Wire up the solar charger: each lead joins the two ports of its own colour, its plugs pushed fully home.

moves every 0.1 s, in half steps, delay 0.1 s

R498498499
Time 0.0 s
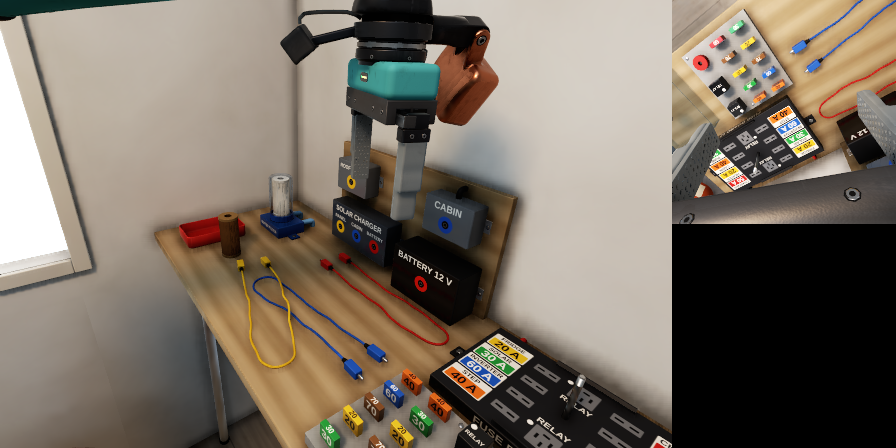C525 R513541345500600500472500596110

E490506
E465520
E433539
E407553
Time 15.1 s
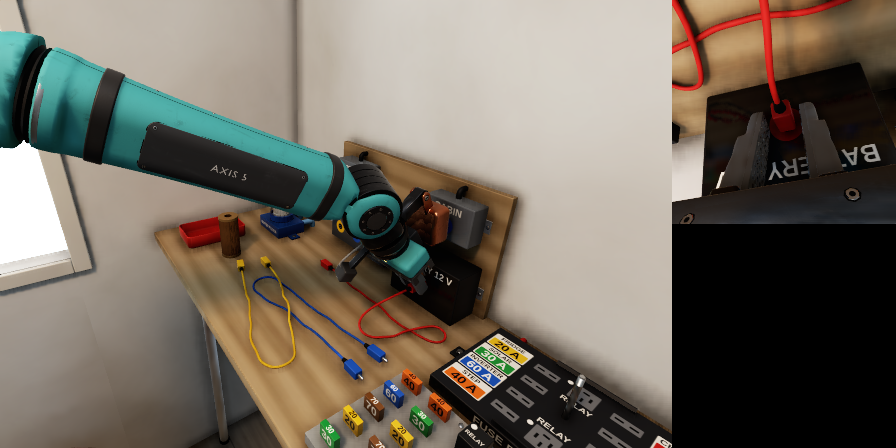C525 R540602392547581535441500581026

R462476484502468497500
R457476489502460497500
R456476496504454495500
R458480503504452496505
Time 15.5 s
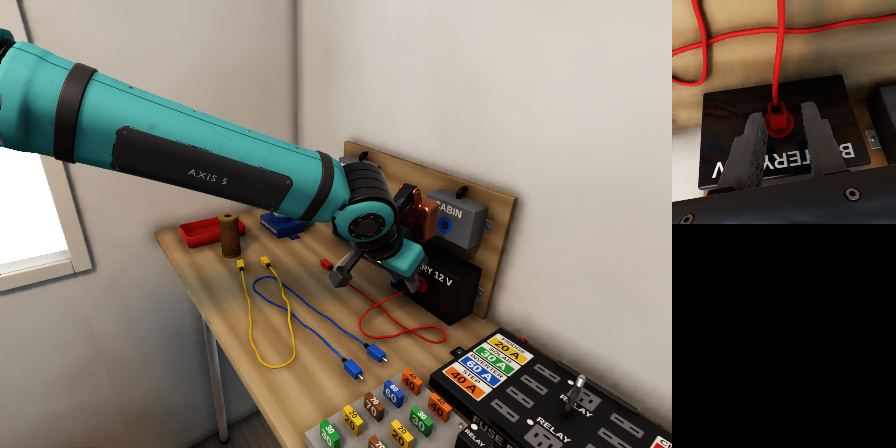C525 R534598390541580543428500569029

R458484511506452497500
R461486518506452498504
R461488521506452498500
R466492525505452497505
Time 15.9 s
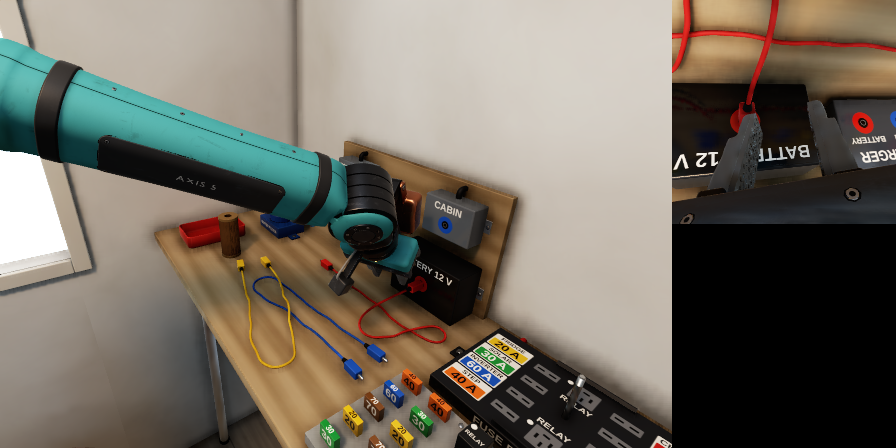C525 R528596392529578555412500548038

R465494529505452497500
R467496531506452500504
R467496532506450500500
R468498534506450500504
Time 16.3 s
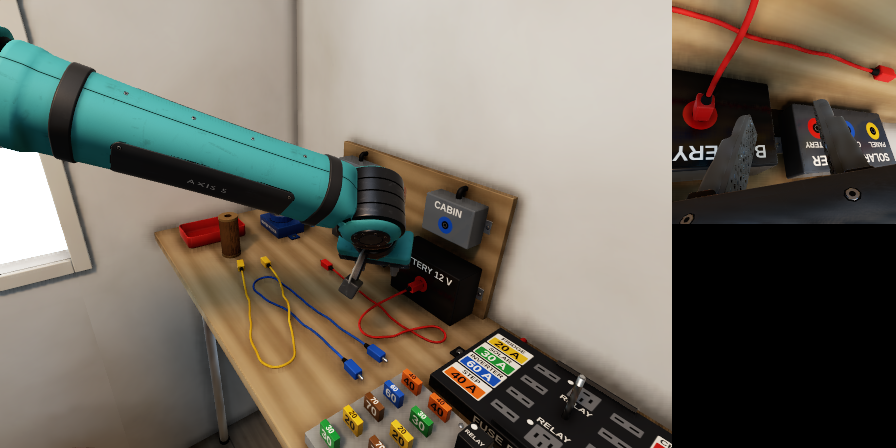C525 R522596397515577563403500522047

R468498535506452501500
R468498534506452501505
R468498536506452502500
R468498536506452502504
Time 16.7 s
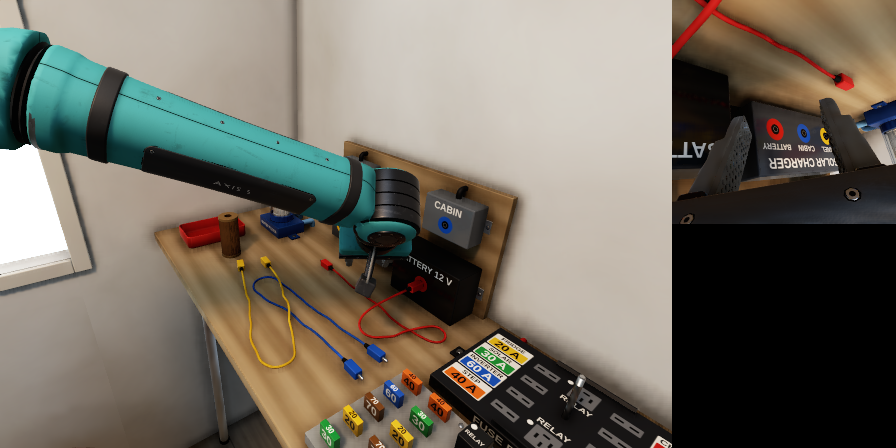C525 R518596402497575567400500495056

R469498534506452500500
R469498534506452501505
R468498534508450502500
R469498535507452504504
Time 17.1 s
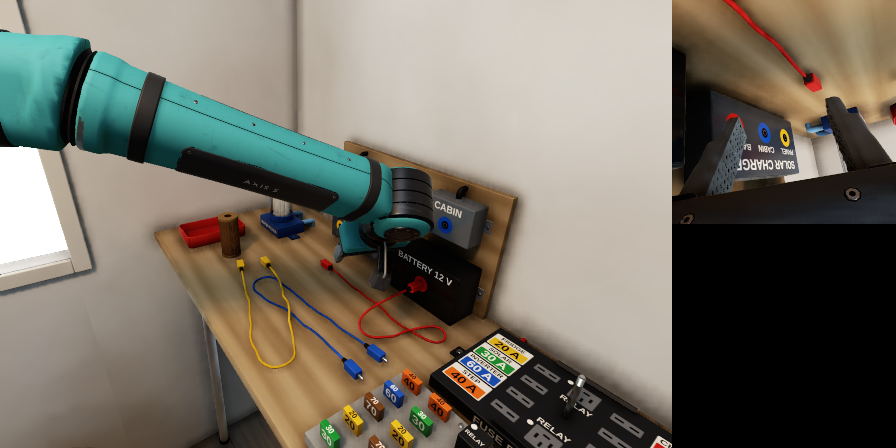C525 R513596408479572565405500469065

R471498532505454504500
R474498528503460503500
R480498521504468502500
R485498514503478502500
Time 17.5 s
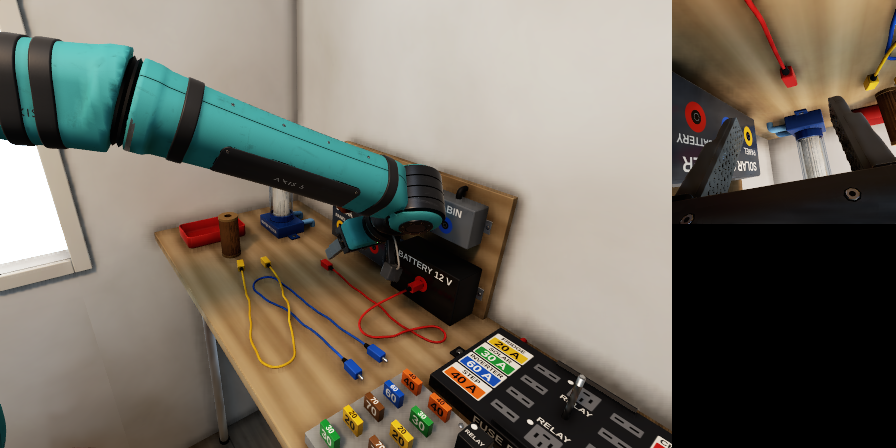C525 R508596413462570560416500446069

hold
hold
hold
hold
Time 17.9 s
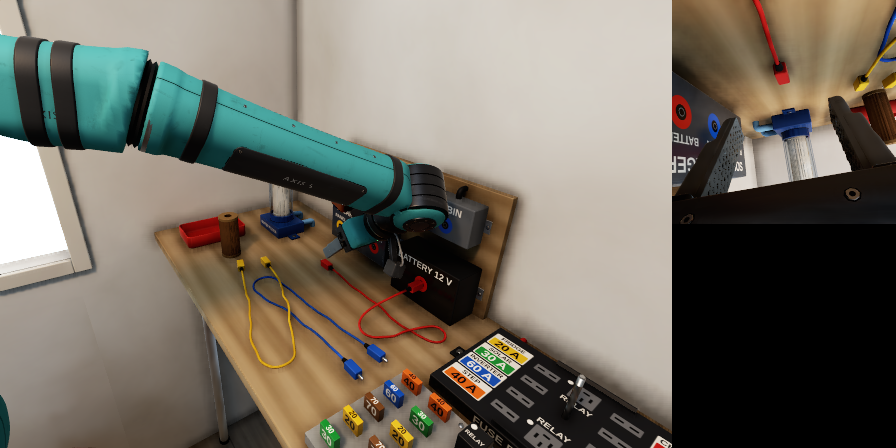C525 R507596415457569558420500440069

R481496498
R466498502500500500472
R457512518
R461530536500502500469
R476552549
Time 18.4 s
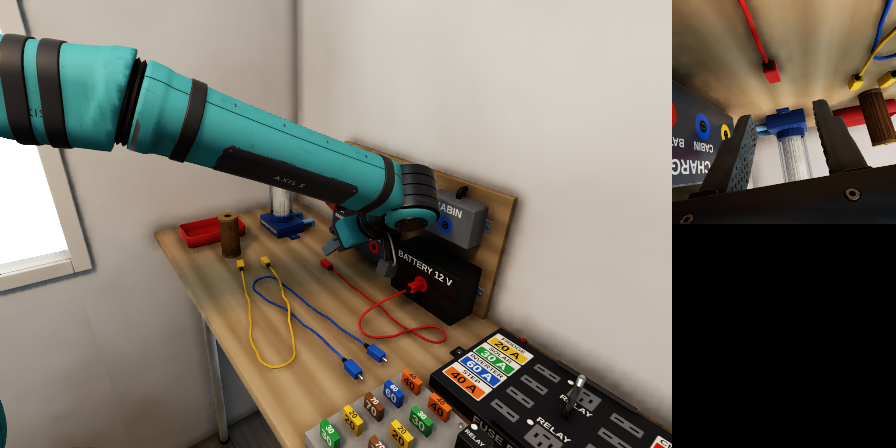C525 R503596415457569558420500440040

R487562550
R492560541
R491552526
R489540515
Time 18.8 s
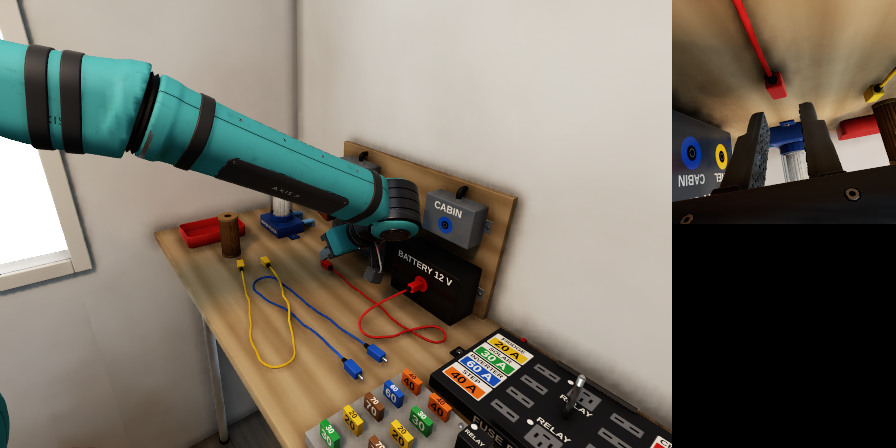C525 R500605423457569558419499441025

R491530508
R494520505
hold
hold
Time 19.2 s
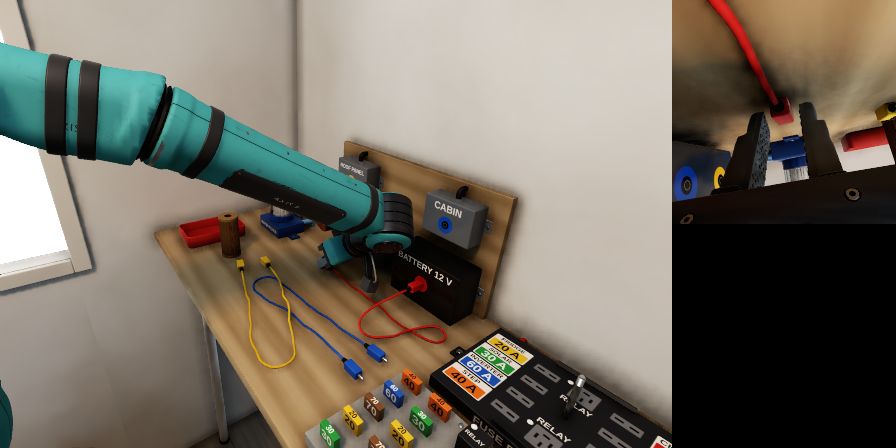C525 R499612426457569558419499441025

hold
R500498497500500500475
hold
hold
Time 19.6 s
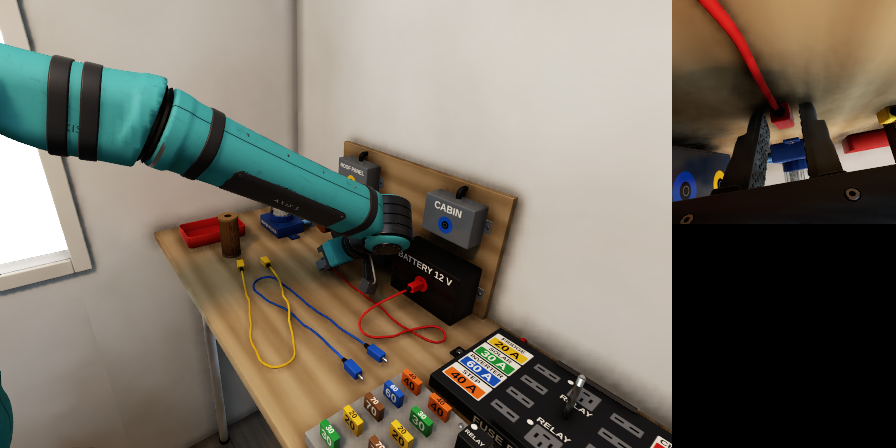C525 R499612426457569558419500441017

hold
R498494499
R500474500501504498500
R500454500501510498500
R498442499500514500500
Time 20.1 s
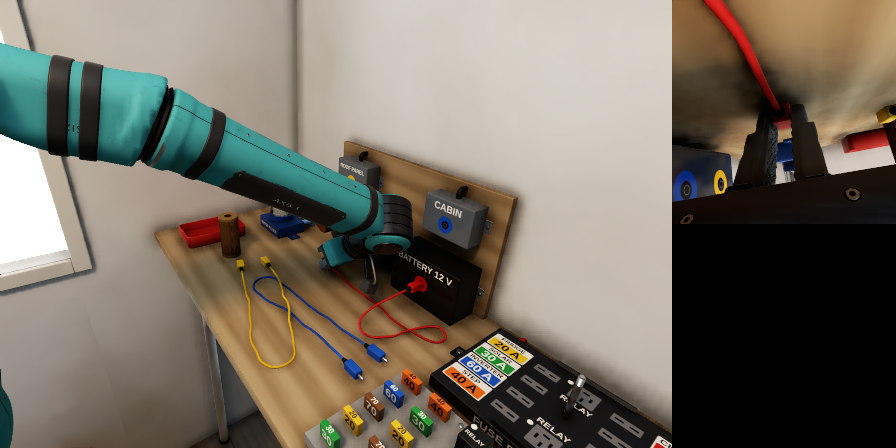C525 R499611426457569558419499441013

R498444499500514500500
R498458499500510500500
hold
hold
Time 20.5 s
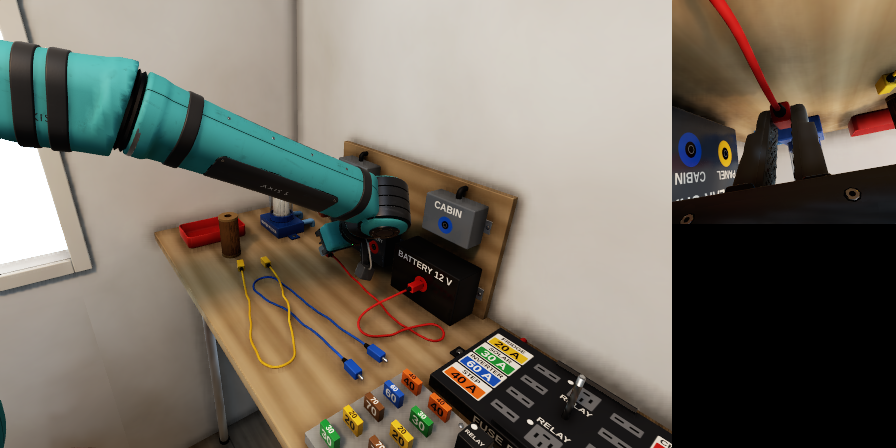C525 R499603426462569561415500447013

hold
hold
hold
R501494498500508500500
R504490498500516500500
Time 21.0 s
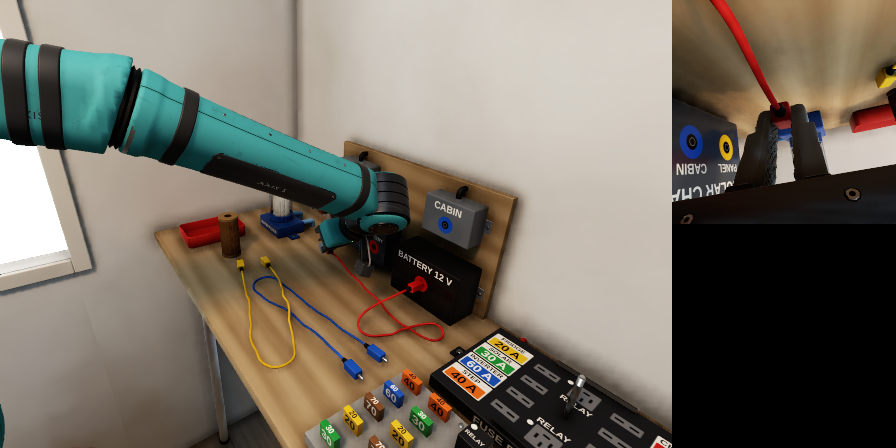C525 R499602426462569561415500448013

R508484495500528500500
R510482494501538498500
R510480494501544498500
R511482494501548498500
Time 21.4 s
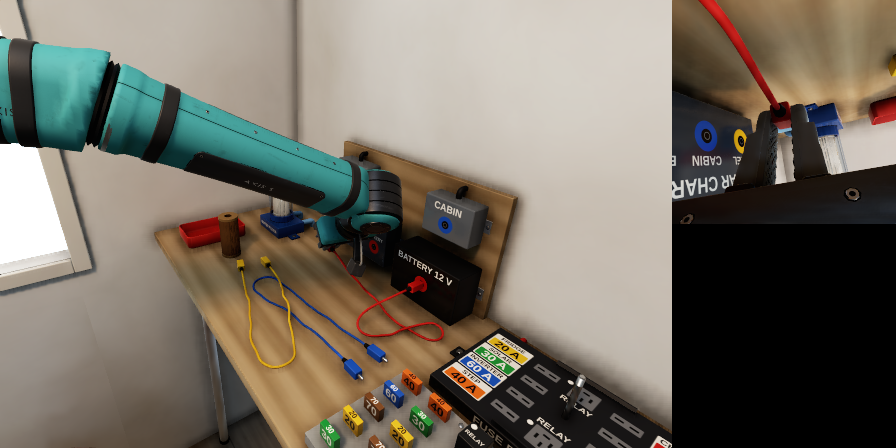C525 R500600425472569567408500462013

R515482495500550500500
R517484493500550500500
R516484491500550500500
R515488492500550498500
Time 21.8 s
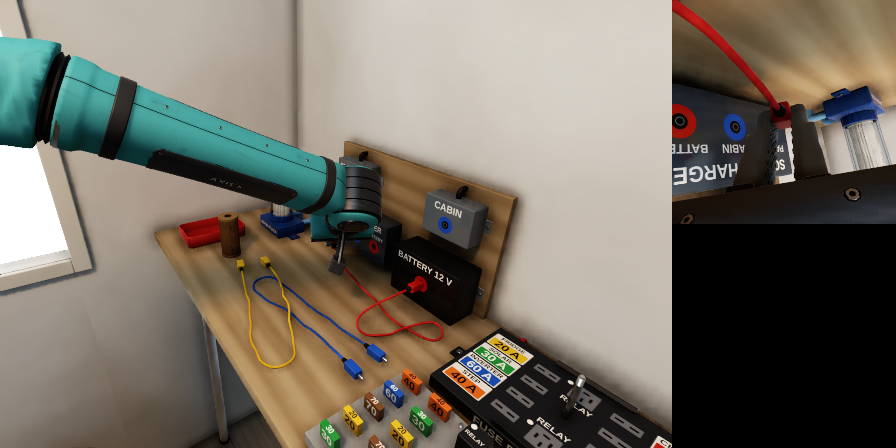C525 R503598425491569571401499488013

R517490493500550498500
R518494492500550498500
R519498491502550498500
R521502491502550498500
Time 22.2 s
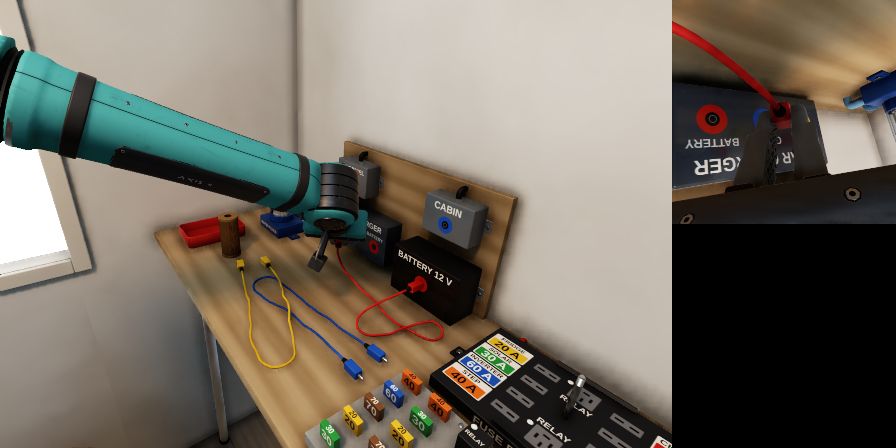C525 R506597424512569571401500516013

R521506492502550500500
R523508494500550500500
R524510496500550500500
R524508496499550498500
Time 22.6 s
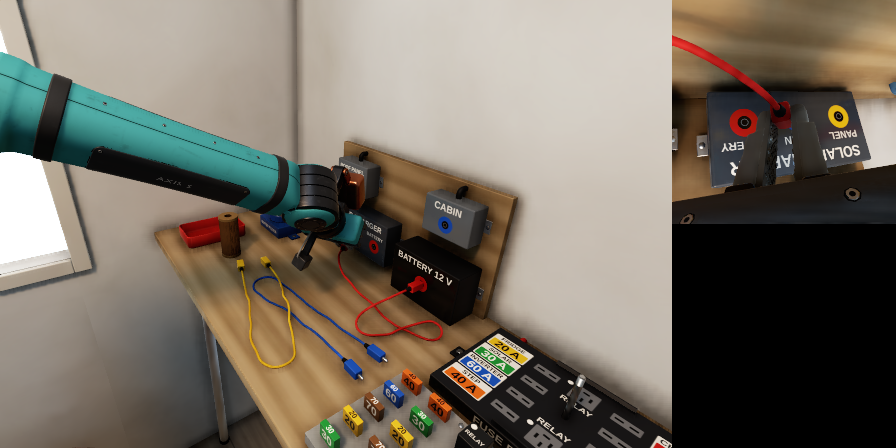C525 R510598423531569565410499543013

R526508498499548498500
R526508500499548498500
R527508503502546499500
R522508505502544499500
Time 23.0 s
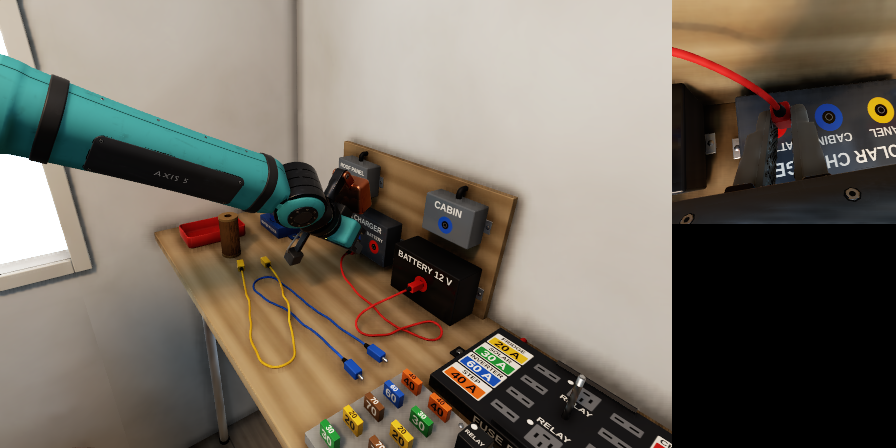C525 R514600422547570554425500566013

R518506505501536499500
R514504505501528499500
R510502503501518498500
hold
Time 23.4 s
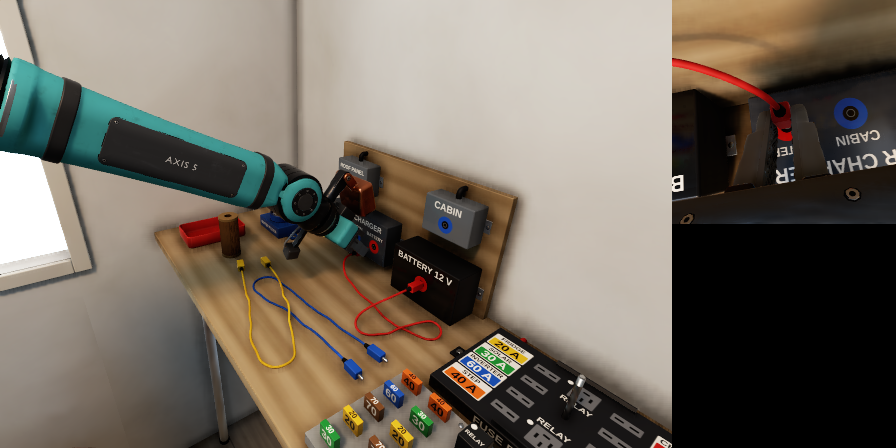C525 R517602424557569544439500579013

R501498498500504500500
hold
hold
hold
R503498500500502500500
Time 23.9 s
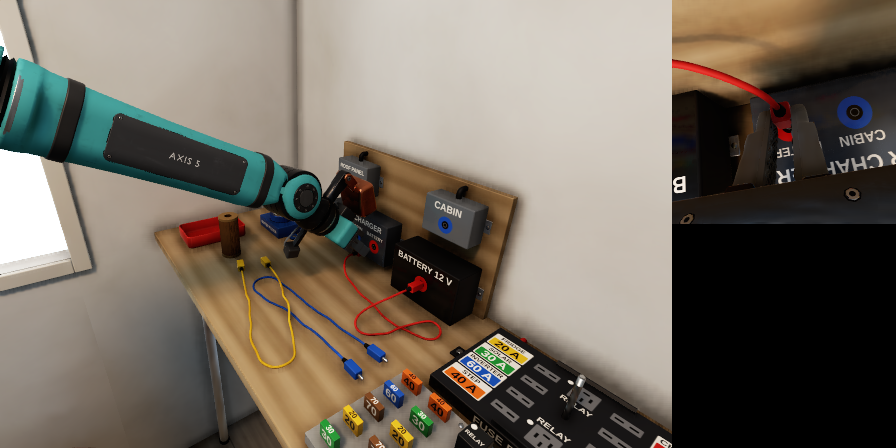C525 R518602424559569543441500581013

R506496502
R508496506
R508496506
R508496506
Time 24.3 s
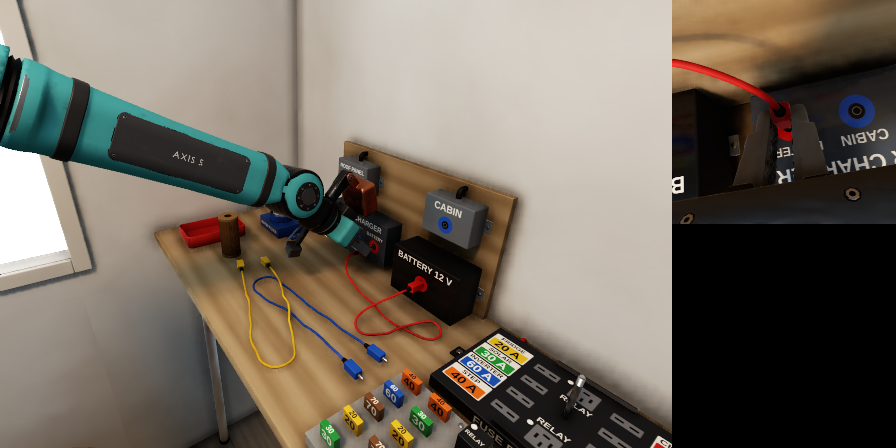C525 R519602424559569542442500581013

R510498507
R510498507
R511498508
R513498509
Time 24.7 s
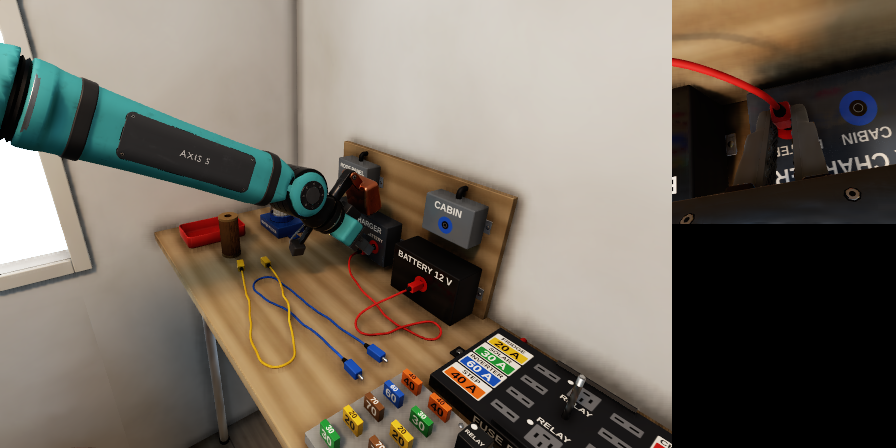C525 R521602426559569542442500581013

R516498512
R517498510
R521498512
hold
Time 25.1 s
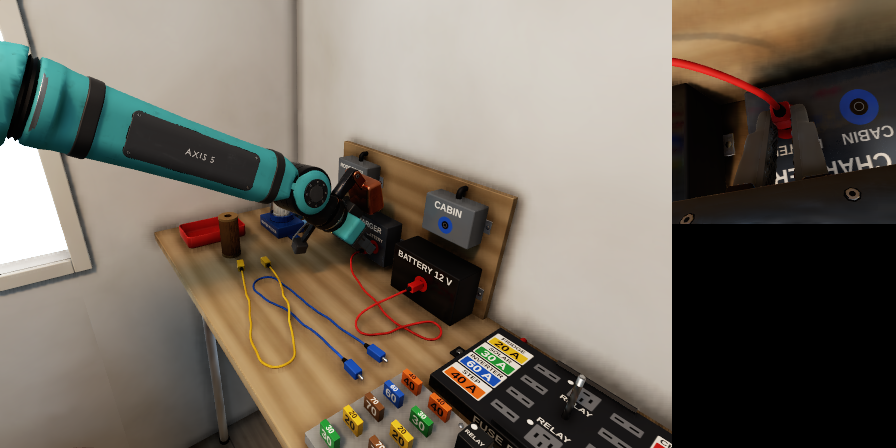C525 R522602426558570542442500581013

hold
R509498504
R504498501
R501498498
R498496496
hold
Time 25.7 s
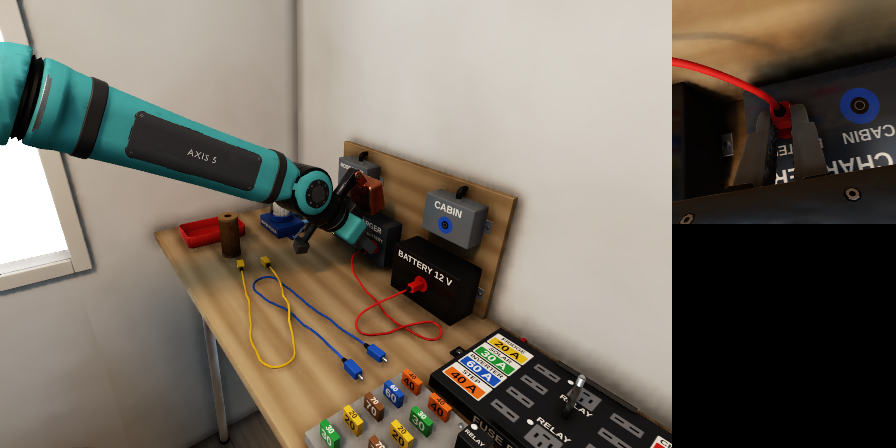C525 R522602427558570542441500581013

hold
hold
R498496496500500500513
hold
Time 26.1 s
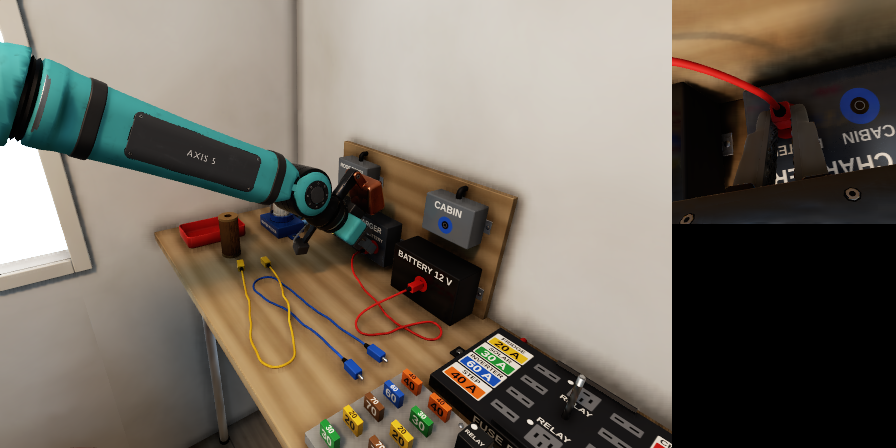C525 R522602427559569542441500581013

hold
R498498499
R494496495500496500500
R485490489500490500500
